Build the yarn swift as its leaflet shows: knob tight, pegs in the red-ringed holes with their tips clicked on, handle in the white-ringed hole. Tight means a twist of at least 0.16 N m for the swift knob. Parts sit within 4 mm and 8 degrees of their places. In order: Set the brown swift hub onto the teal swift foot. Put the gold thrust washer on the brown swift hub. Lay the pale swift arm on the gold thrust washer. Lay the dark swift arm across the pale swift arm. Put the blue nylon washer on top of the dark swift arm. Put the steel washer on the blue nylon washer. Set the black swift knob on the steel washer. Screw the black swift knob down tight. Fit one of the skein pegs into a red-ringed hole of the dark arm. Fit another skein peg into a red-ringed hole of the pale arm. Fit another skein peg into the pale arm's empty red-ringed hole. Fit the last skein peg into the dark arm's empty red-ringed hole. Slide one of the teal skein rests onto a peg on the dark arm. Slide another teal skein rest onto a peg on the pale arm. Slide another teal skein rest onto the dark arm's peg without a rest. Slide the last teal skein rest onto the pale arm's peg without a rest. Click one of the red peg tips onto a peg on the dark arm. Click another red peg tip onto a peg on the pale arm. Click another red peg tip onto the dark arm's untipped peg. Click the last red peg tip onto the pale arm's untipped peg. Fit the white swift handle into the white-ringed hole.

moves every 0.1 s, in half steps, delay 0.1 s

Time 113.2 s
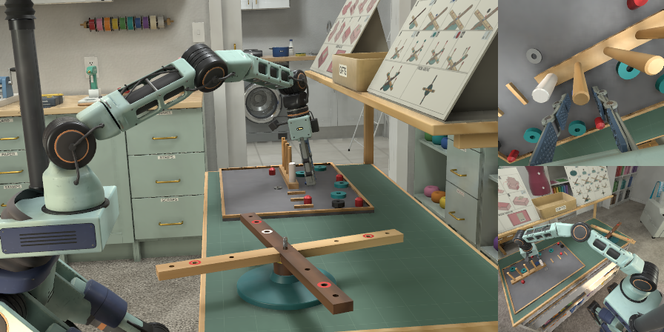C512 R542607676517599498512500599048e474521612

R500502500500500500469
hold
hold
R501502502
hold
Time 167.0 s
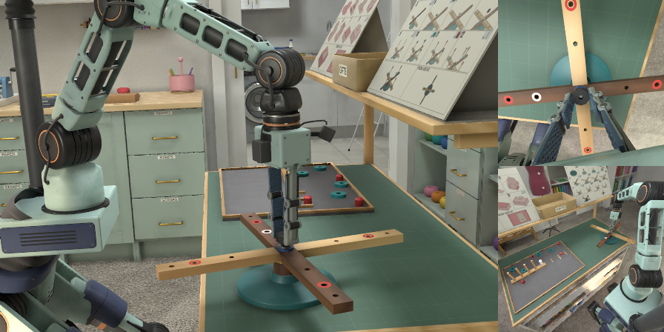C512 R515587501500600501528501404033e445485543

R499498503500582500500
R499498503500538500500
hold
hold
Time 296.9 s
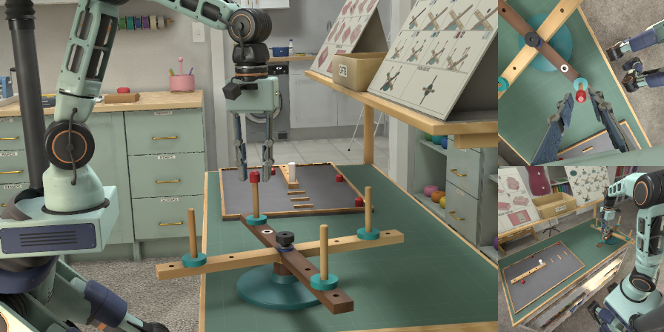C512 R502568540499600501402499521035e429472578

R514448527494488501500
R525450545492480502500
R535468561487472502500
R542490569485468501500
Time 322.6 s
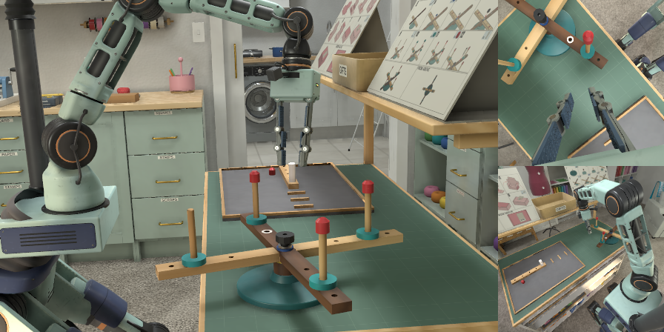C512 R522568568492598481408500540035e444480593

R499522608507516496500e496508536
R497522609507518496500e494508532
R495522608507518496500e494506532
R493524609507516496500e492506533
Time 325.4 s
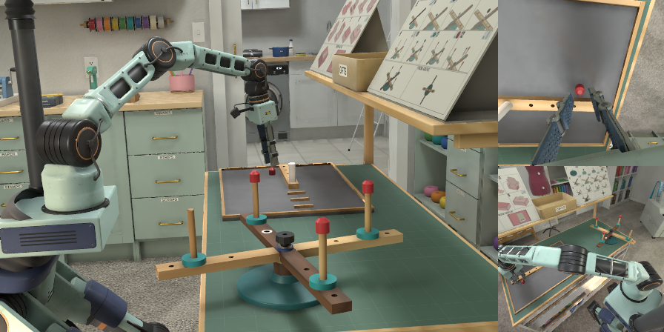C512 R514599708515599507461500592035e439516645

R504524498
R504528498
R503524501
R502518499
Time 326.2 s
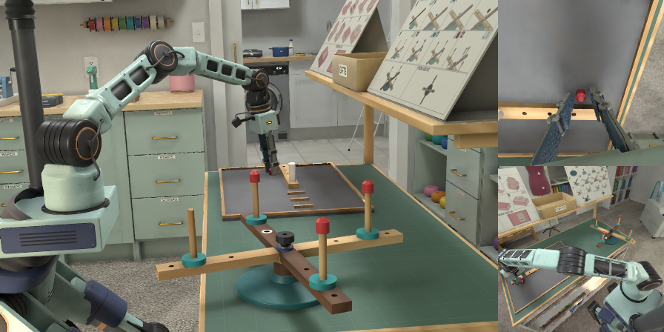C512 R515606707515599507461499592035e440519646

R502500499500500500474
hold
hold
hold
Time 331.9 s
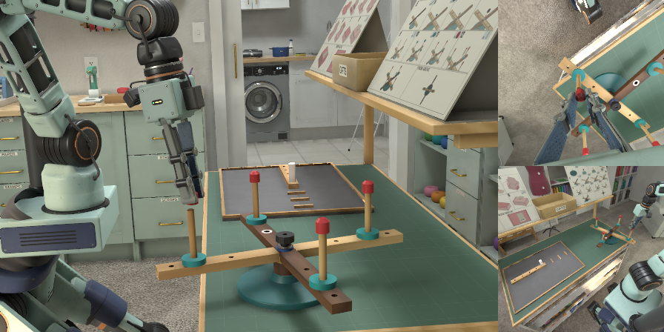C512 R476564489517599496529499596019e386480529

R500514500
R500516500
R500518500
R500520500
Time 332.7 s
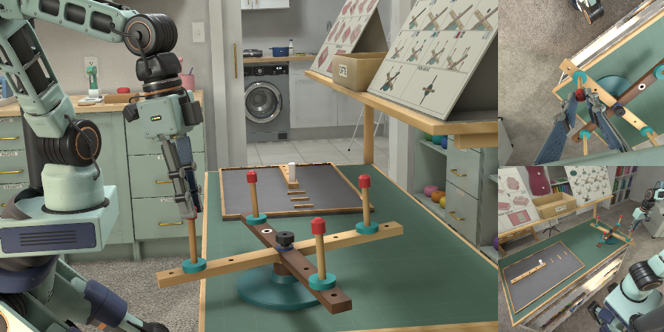C512 R476570489517599496529499596019e386481527

hold
R500512500
R500520500
R501522502
R501516502
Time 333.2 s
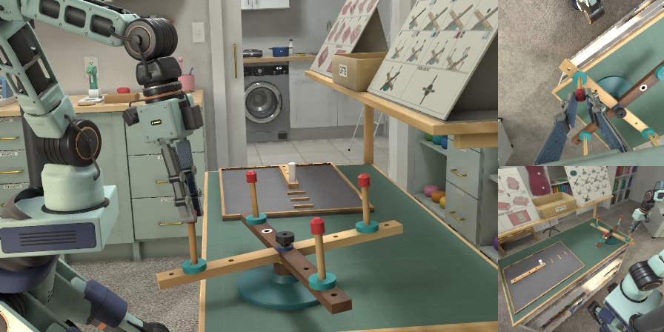C512 R476572489517599496529499596019e386481527

R498516501
hold
hold
hold
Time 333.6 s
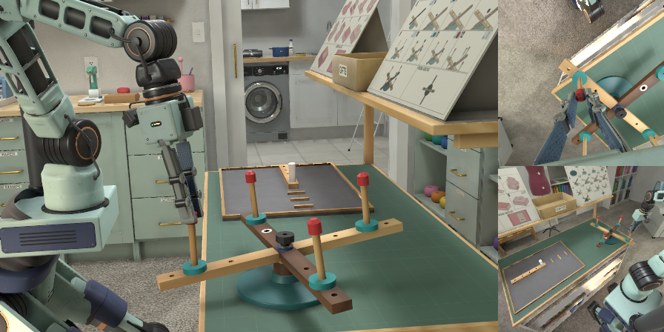C512 R476572489517598496529499596019e386481527

hold
R500500500
R500490500
R501484502
R501482502
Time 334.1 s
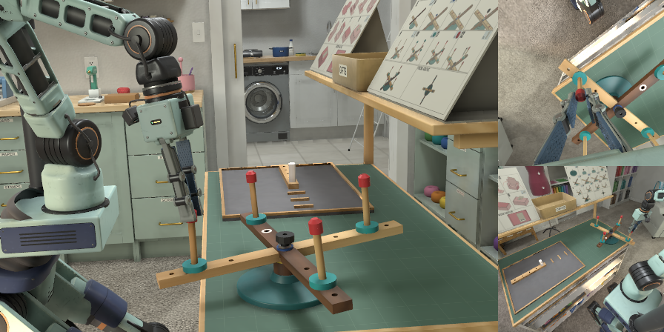C512 R476571489517599496529499596019e386481528

R500488500
R499496498500500500516
hold
hold
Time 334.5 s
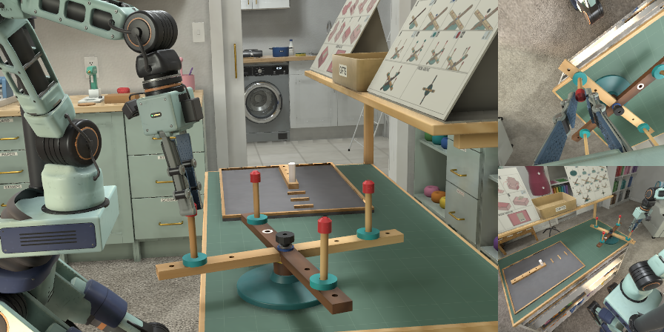C512 R476569489516599496529499596020e386481528

hold
R500498500
R500480500
R503458501
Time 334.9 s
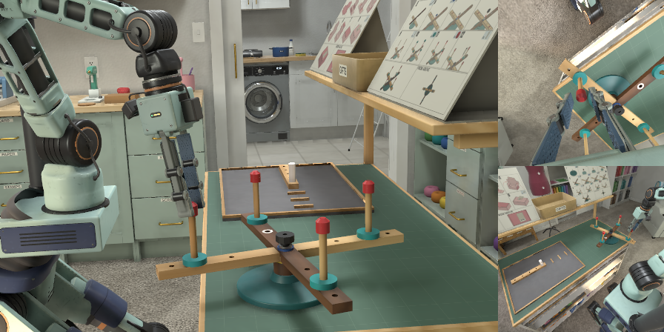C512 R476568489516599496529499596036e386481528

R508436507500494500500
R516424519501488502500
R525436544501484502500
R533460569502482504500
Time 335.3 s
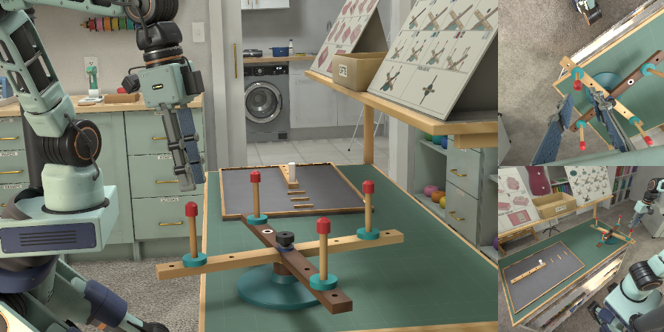C512 R477556490516599497525499597036e386479531

R533480586500482504500
R532494598500484504500
R529502604501486502500
R529508604501486502500e514490522
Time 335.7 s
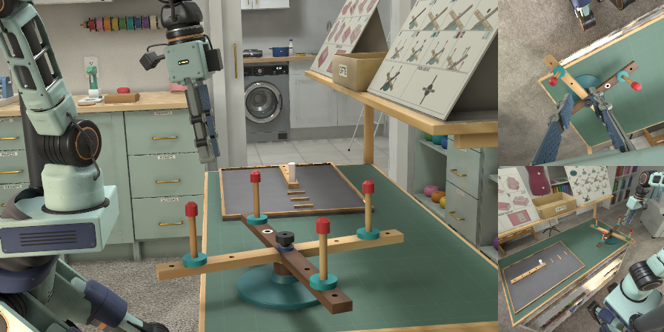C512 R484550508514599498512500599036e390476536

R528512603502488504500e516492519
R528512603502488504500e522490520
R526514604501488502500
R525516606501488502500
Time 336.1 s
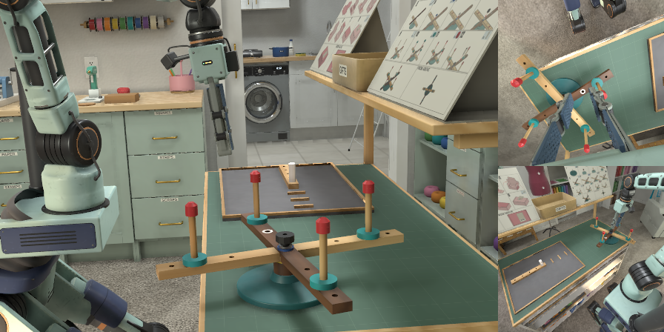C512 R490552534512599500501500600036e395472544

R526516604504490503500
R528516603504488503500e536490531
R526518604501488502500e537490537
R524518596501488502500
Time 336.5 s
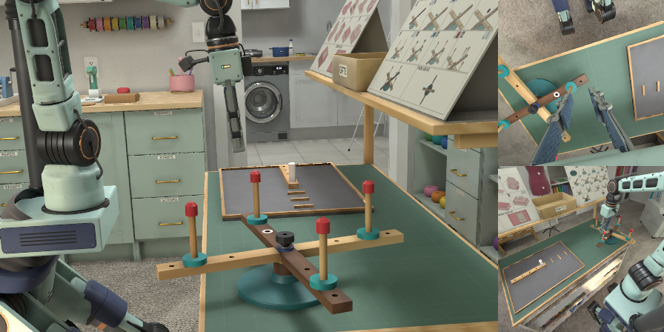C512 R494556553510600501494499600036e401470550

R515512560e521490554
Re504492552
Re498494544
Re499494537
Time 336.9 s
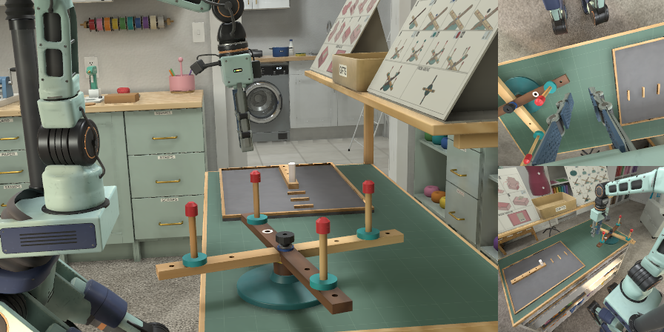C512 R497558567509600502489499599036e406468563

R500500500e500496531
Re501498524
hold
Re501500515
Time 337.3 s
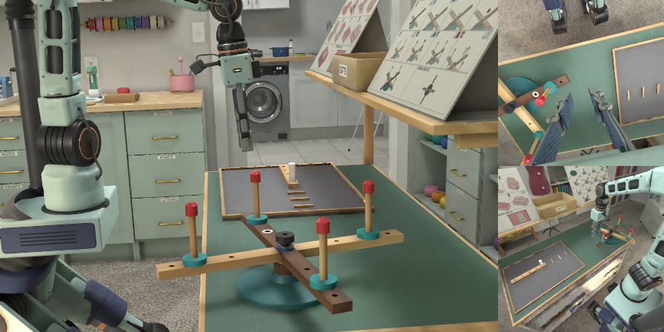C512 R497558566509600502489499599036e406467568

R501500502
R509508531498496501500
R519516573499490503500
R526522599499488503500
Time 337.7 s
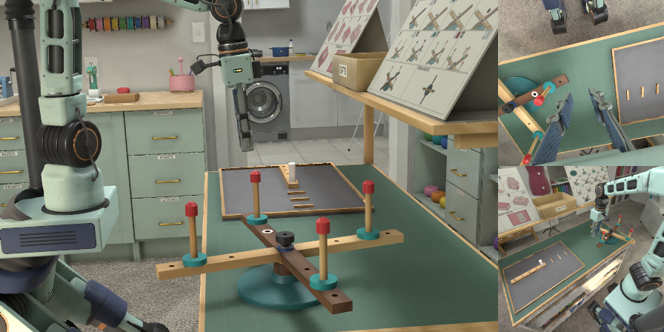C512 R499559571508600502487499599036e409467575

R528524603499488503500e537508560
R529524600501486502500e537510560
R529526602501486502500
R529526602501486502500
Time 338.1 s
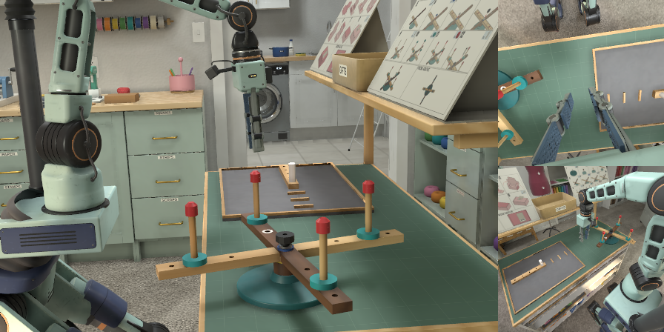C512 R505564593506600502477500597036e417470590

R529526597501484502500
R531528596501484502500
R531530596501484502500
R532530598501484502500
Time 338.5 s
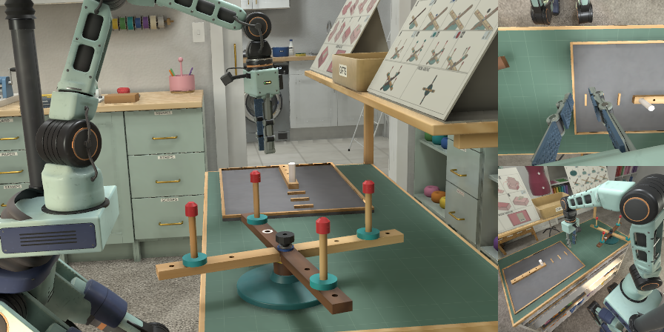C512 R511570615504600502466500594036e426476603

R533530600500482500500
R534532597500482500500e540546560
R533532595501482502500
R534532597499482503500
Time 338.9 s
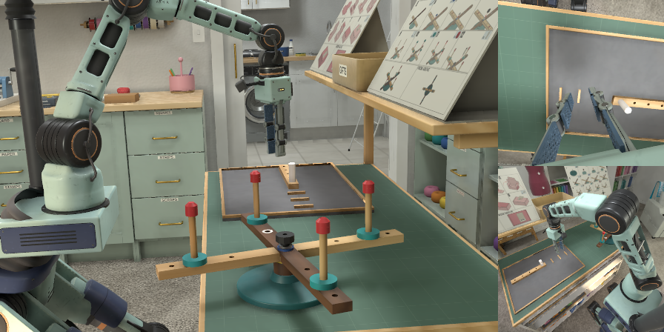C512 R517576633502600501456500590036e433483613

R536532596500484500500
R534532597500484500500
R532532598501484502500
R527526578501486502500
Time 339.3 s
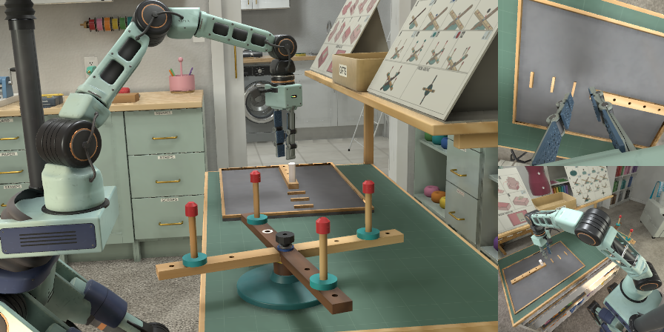C512 R525584657500600500443500582036e446500626

R519518560500490500500
R511508535
hold
R502500499
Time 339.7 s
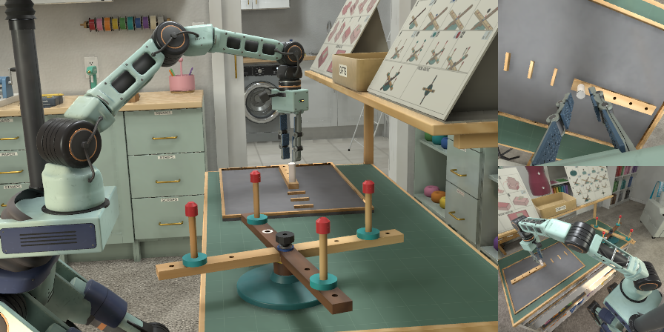C512 R528587669499600499438500579036e451507630

hold
hold
R500510500
R500526500
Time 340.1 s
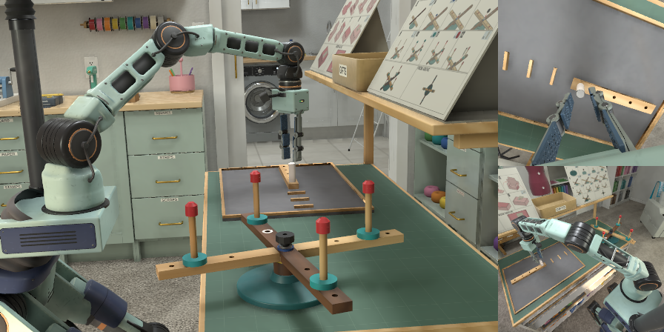C512 R528587668499600500439500579036e451507630

R502536499
R502534499
R500526500
R500522500e498508510
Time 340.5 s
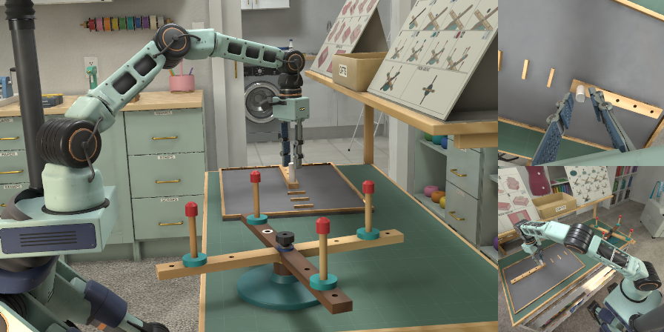C512 R528594668499600500439500579036e451509631

R501514502
hold
R500500500
R500500500500500500472
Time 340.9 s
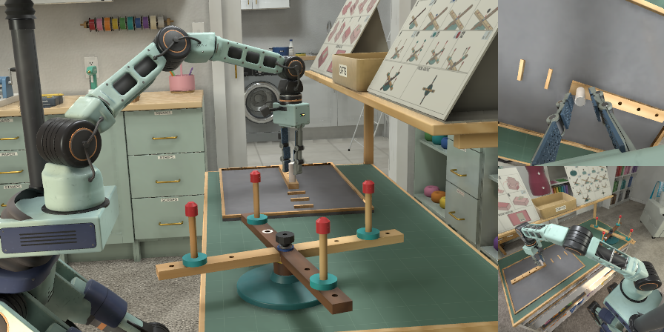C512 R528597668499600500439500579036e451510632

R500500500
hold
hold
hold
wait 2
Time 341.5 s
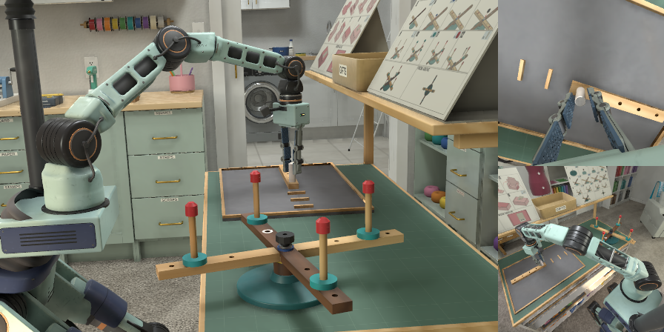C512 R528597668499600500439500579025e451510632

hold
hold
hold
hold
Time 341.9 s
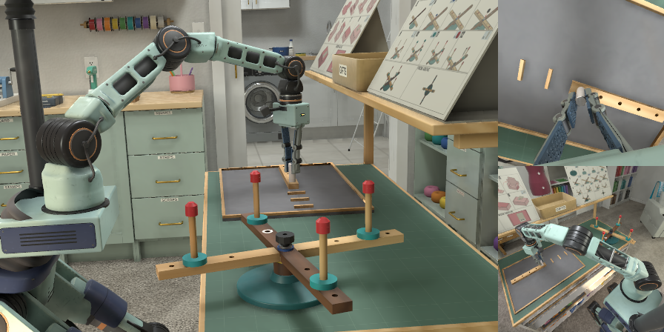C512 R528597668499600500439500579019e451510632

hold
R500492500
R500482500
R500472500
R500468496
R498470479
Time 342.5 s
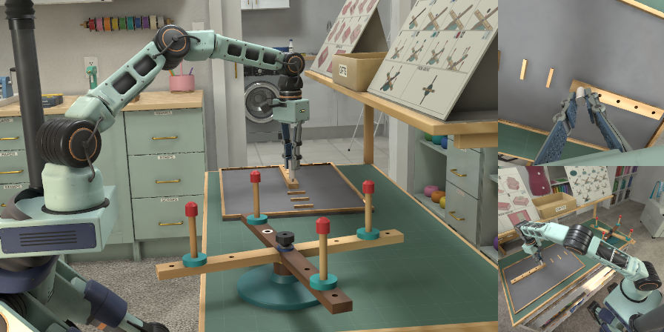C512 R528592668499600500439500579019e451508631

R498472456
R498476427502500499500
R498480404
R496482394
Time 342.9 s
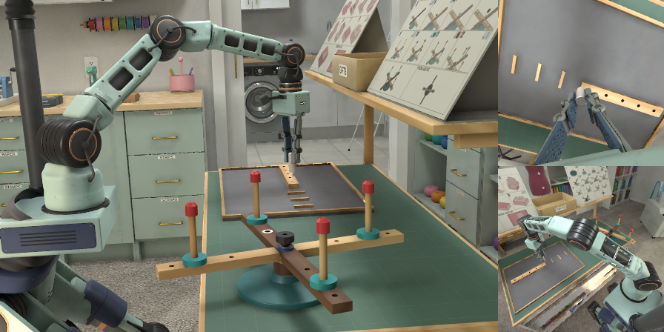C512 R528587659500600500439500579019e449502626

R497486394e483458462
R497488394e484464463
R497488394499502498500e486466460
R496488392e489468456
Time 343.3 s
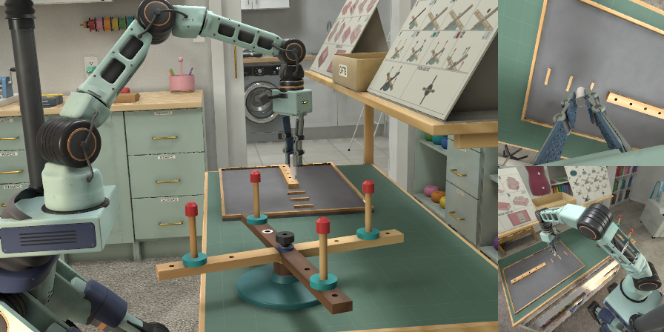C512 R528584637500600501438499579019e445492617

R496490396e495474460
R498492395e498478461
R497490394500500500500e498480461
R496490392e498484461
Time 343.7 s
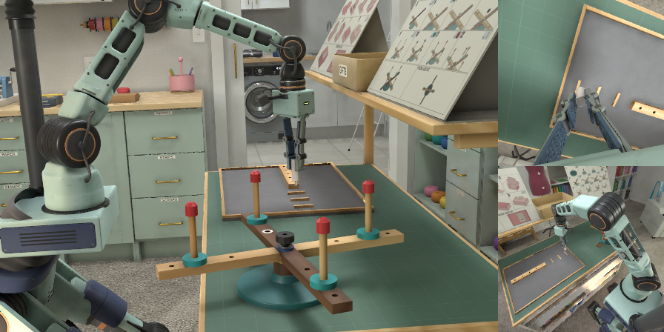C512 R528582614501600502439499579019e444485608

R496492394
R496492394500502500500
R495490397
R493492394
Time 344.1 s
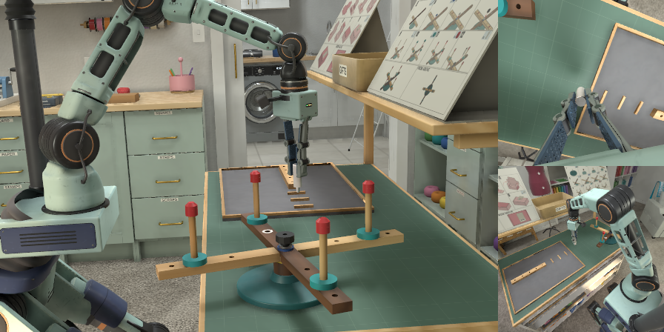C512 R527580588502600503440499580019e444481597

R491492395
R489492395e504496469
R485492395499500498500e505496470
R480494400
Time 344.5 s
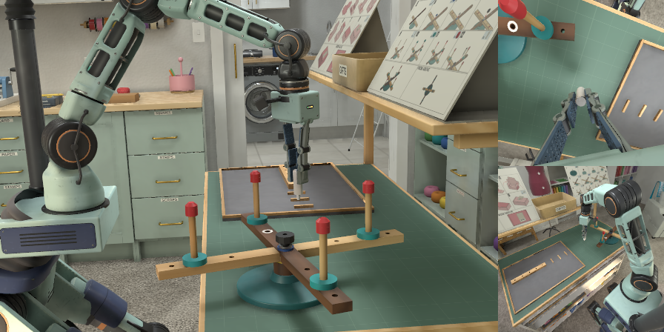C512 R525578568502600503440499580019e445480590

R475494398498500501500
R468498397
R460500404
R451504408497498504500
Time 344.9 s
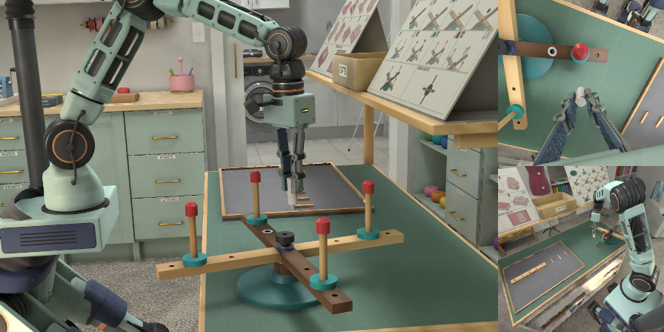C512 R519577543502600503440499580019e445479581

R446506415
R451508435497498504500e495496485
R465504457496498502500
R483504480
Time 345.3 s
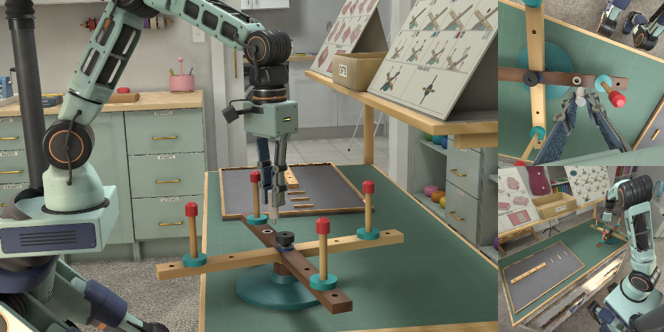C512 R510578528501600502439499579019e444478576

R495500494
hold
hold
R506500504
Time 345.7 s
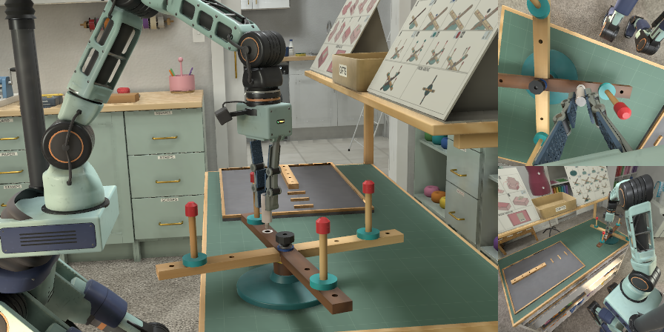C512 R508579525500600500438500579019e444478576

R510500506
hold
hold
R500500500
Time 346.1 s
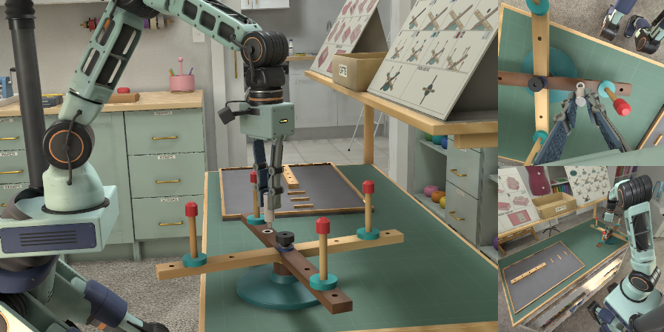C512 R509579526500600500438499579019e445479577

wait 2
R494502496
R490502494
R492502493
R498502496
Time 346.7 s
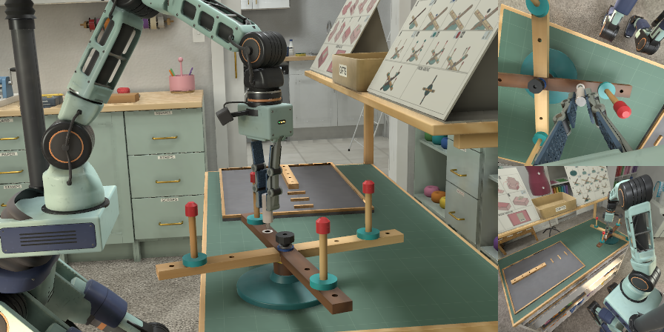C512 R508579525500600501438500579019e444478576

R500508500
R501512502
R500516500
R500516500
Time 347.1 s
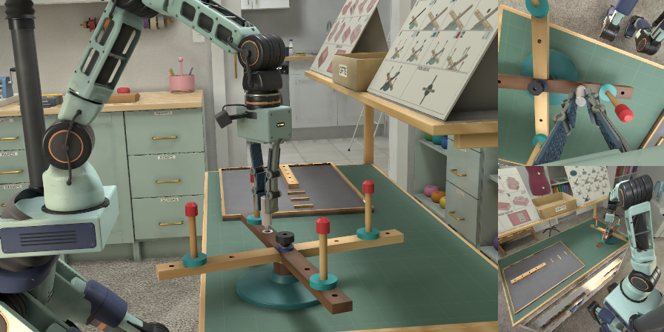C512 R508581525500600501438499579019e445479576

R499514503497500499500
R499512503495500498500
hold
hold
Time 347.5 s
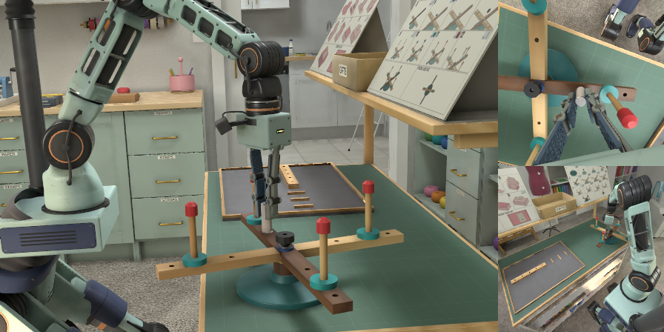C512 R507584525501600499438501579019e445479577

R500500500
hold
hold
R499504503497500499500
R499506503495500498500
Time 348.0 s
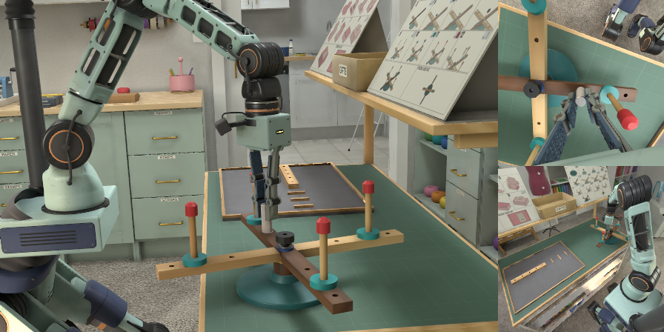C512 R507584525501600498438502579019e444478577

R499508503495500498500
R499510503496500500500
hold
R500506500500500500500
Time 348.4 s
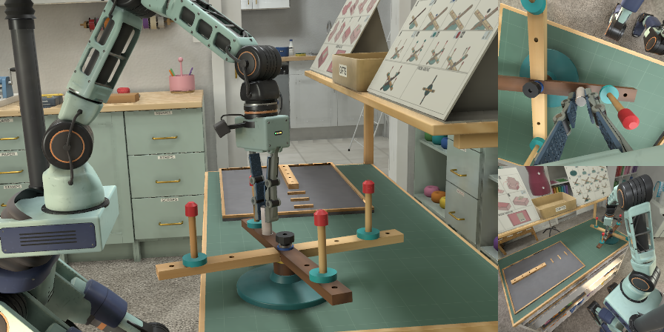C512 R507585526502600494438506579019e444478578

R500506500
hold
hold
R500502500503500501500
R501496497506500504500
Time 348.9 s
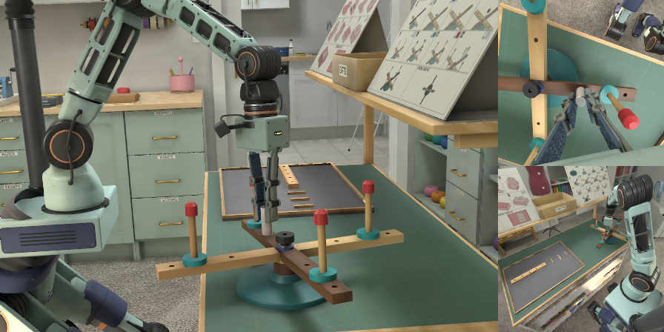C512 R507585526502600495438505579019e444478578

R502494495508500503500
R502494495508500503500
R501496497
R500500500503500501517
